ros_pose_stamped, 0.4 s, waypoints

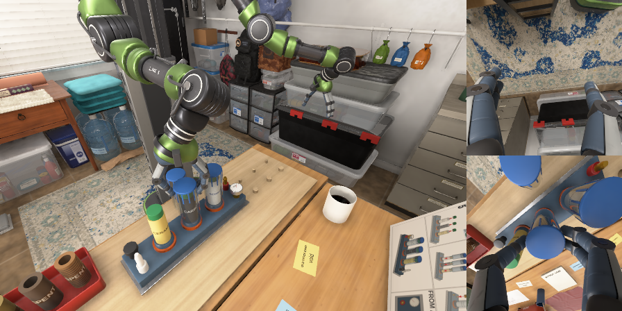R 639 -145 1017, 1 0 -100, 31 95 1, 48, tips 0 -32 145, 12 33 146, -12 33 146. L 442 593 970, 0 0 -100, -100 0 0, 126, tips 0 75 145, 12 -74 147, -12 -74 147. Base. Camera 1014 -248 1383, -68 44 -59, 55 84 -1
right_pose: {position: {x: 0.6388, y: -0.1452, z: 1.0173}, orientation: {x: 0.159, y: 0.987, z: 0.003, w: 0.003}}
right_gripper: {position: 0.0476}
right_thumb: {thumb_x: 0.0000, thumb_y: -0.0321, thumb_z: 0.1446}
right_index: {index_x: 0.0115, index_y: 0.0326, index_z: 0.1463}
right_middle: {middle_x: -0.0115, middle_y: 0.0325, middle_z: 0.1464}
left_pose: {position: {x: 0.4423, y: 0.5930, z: 0.9699}, orientation: {x: 0.707, y: -0.707, z: 0.000, w: 0.001}}
left_gripper: {position: 0.1261}
left_thumb: {thumb_x: 0.0000, thumb_y: 0.0752, thumb_z: 0.1454}
left_index: {index_x: 0.0115, index_y: -0.0741, index_z: 0.1465}
left_middle: {middle_x: -0.0115, middle_y: -0.0741, middle_z: 0.1465}
base: {forward: 0.0000, left: 0.0000, turn_left: 0.000}

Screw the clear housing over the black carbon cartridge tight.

right_pose: {position: {x: 0.6387, y: -0.1457, z: 1.0174}, orientation: {x: 0.139, y: 0.990, z: -0.001, w: 0.001}}
right_gripper: {position: 0.0558}
right_thumb: {thumb_x: 0.0000, thumb_y: -0.0366, thumb_z: 0.1447}
right_index: {index_x: 0.0115, index_y: 0.0375, index_z: 0.1463}
right_middle: {middle_x: -0.0115, middle_y: 0.0374, middle_z: 0.1465}
left_pose: {position: {x: 0.4420, y: 0.5931, z: 0.9700}, orientation: {x: 0.707, y: -0.707, z: 0.000, w: 0.001}}
